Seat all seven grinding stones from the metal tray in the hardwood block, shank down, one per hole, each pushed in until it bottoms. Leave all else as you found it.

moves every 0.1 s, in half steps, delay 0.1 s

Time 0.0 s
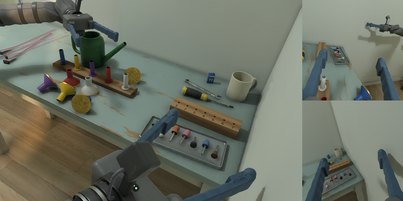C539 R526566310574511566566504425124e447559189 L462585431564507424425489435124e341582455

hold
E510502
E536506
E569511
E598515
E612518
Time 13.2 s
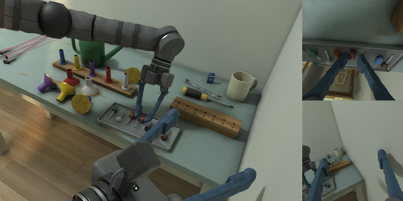C539 R526566310574511566566504425124e447559189 L501635393475588461585500447023e435565415

hold
hold
L500504500500500500477
hold
hold
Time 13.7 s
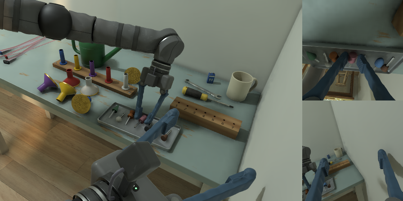C539 R526566310574511566566504425124e447559189 L501637393475588460585500447023e435566415

hold
L500502500
hold
hold
hold
L500486500
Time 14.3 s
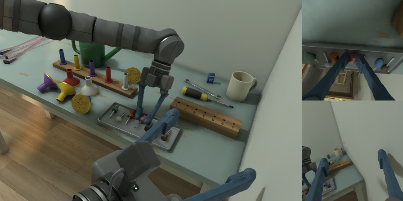C539 R526566310574511566566504425124e447559189 L502637393475588460585500447018e435566414

L502470501
L517450500503504492500
L533440498508510484500
L553442497513516473500
L565452496520520463500
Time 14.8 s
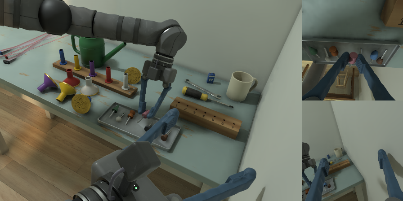C539 R526566310574511566566504425124e447559189 L506628393480592465582496443018e435562417

L580462496524526454500e498496506
L592468497527528446500e496500509
L600472495530532441500e496500509
L607474495531532439500e497498508
L612476496531532439500e499496504
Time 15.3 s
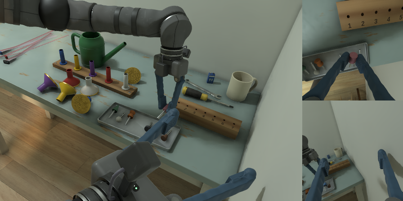C539 R526566310574511566566504425124e447559189 L524621392511598485564481425018e436560418

L614478495531532439500e500504500
L617478494531532436500e499506497
L617480492531534436500e499510494
L615480493532534437500e499510494
L614482492532534437500e499514490
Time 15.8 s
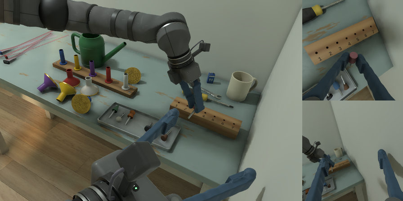C539 R526566310574511566566504425124e447559189 L546617391546589498538478410018e436560417

L608482493531532436500
L601486493530532438500
L592490497529530442500
L583494495526528447500
L570500496522522457500
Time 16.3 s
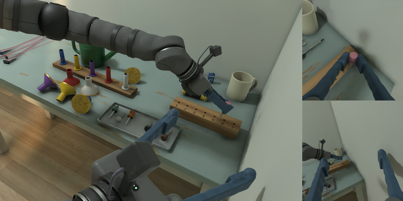C539 R526566310574511566566504425124e447559189 L569614389580560499506490401018e437566411

L557506498516518465500
L537508499512510479500
hold
hold
hold
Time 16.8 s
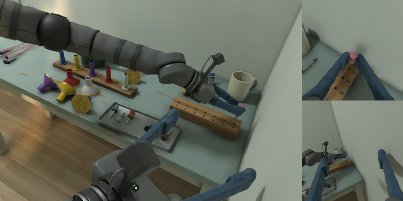C539 R526566310574511566566504425124e447559189 L577614388588547496497497400018e438569405

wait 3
L499504502
L499508502
L499512502
L497514501
L497516501
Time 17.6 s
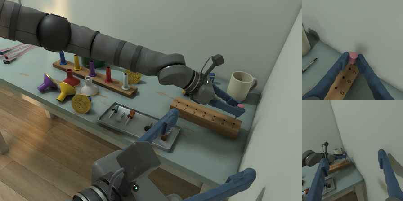C539 R526566310574511566566504425124e447559189 L577616388588547497498498400018e438570404

L497514501
L500512500
L503510499
L503510499
L503508499
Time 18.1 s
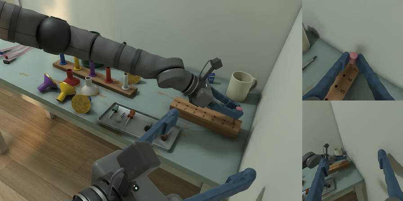C539 R526566310574511566566504425124e447559189 L576618389588547497497498400018e438571403

L504508498
L501506498
L500508500
L499510502
L499514502500500500500
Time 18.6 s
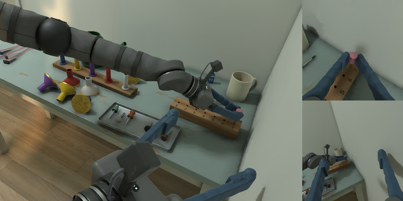C539 R526566310574511566566504425124e447559189 L577620388588547497497498400018e438571401

L499516502
L500514500
L500514500
L500516500
L500516500
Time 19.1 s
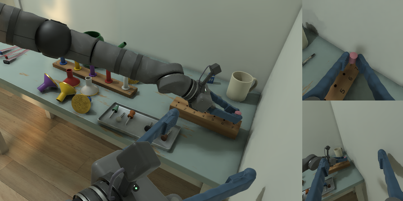C539 R526566310574511566566504425124e447559189 L577623388588547496497497400018e439572399

L500516500
L500514500
L500514500
L500510500
hold
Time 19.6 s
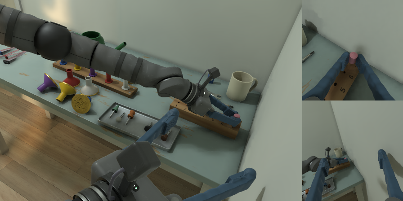C539 R526566310574511566566504425124e447559189 L577626388588547496497498400018e439572396

hold
hold
L500504500
L500502500500500500510
L500502500500500500507
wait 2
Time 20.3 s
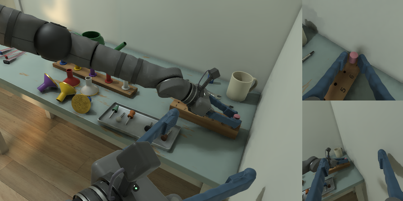C539 R526566310574511566566504425124e447559189 L577626388588547497497498400028e439572396

L498496499
L490482501
L477466502499500502500
L458452501496496507500
L442448500491490513500
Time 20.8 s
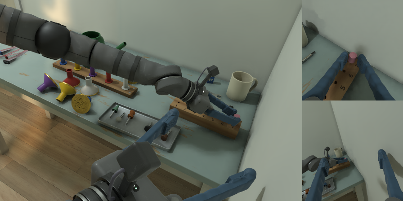C539 R526566310574511566566504425124e447559189 L575623388588547497497498400025e437573401

L432456497487482523500e475478584
L428470495482476531500e490452568
L427486494478470540500e506428548
L425500493473466547500e518416531
L422508494473464551500e522416515
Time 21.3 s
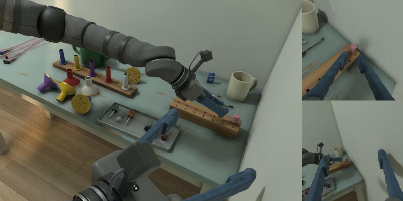C539 R526566310574511566566504425124e447559189 L560616388576565504517486402025e434565418

L420512494471462553500e522430503
L418516493470462555500
L417518490470462555500
L416520489470462555500
L417520487471462553500
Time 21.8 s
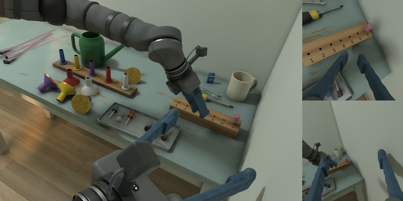C539 R526566310574511566566504425124e447559189 L545619387549587505546479414025e436556419

L419520488471462553500
L421520488470462552500
L426520489470462552500
L430520489470462552500
L436522488472466549500
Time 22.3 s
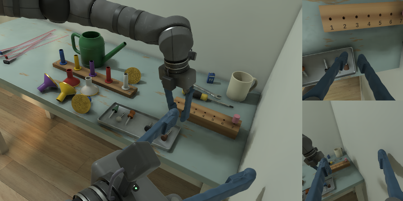C539 R526566310574511566566504425124e447559189 L528623385515599495574485434025e439553415

L442524490475470544500
L450530493481474535500
L460534495485480526500
L473528497492488516500
hold
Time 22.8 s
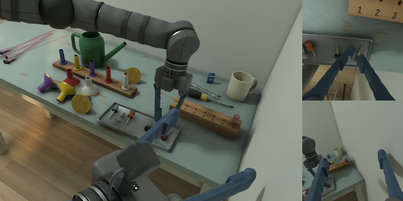C539 R526566310574511566566504425124e447559189 L518629383491598480587498452025e441554408

hold
hold
hold
L496512502499500502500
L495524504
L495532504
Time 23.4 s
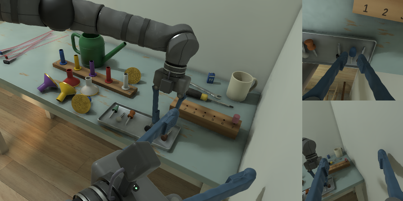C539 R526566310574511566566504425124e447559189 L516631383489597479588500453025e442555407

L497532501
L498528499
L500524500
hold
hold
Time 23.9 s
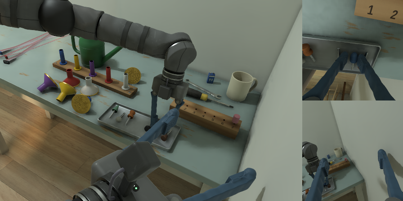C539 R526566310574511566566504425124e447559189 L516637384488597478588500453025e442558405

L500502500
L500500500500500500490
L500500500500500500490
L500500500500500500490
hold
L500500500500500500491
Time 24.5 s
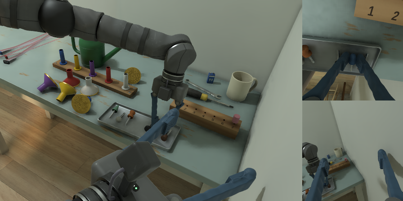C539 R526566310574511566566504425124e447559189 L516637384488597478588500453018e442558405

L500500500500500500491
L500500500500500500491
hold
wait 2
L500484500
L503468499501500498500
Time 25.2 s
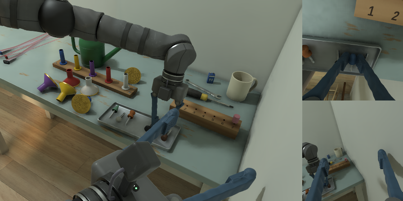C539 R526566310574511566566504425124e447559189 L516637384488597478588500453018e442558405

L511450502503508495500
L521444505508516488500
L533448505511526481500
L543454507513534473500
L549464509515540464500
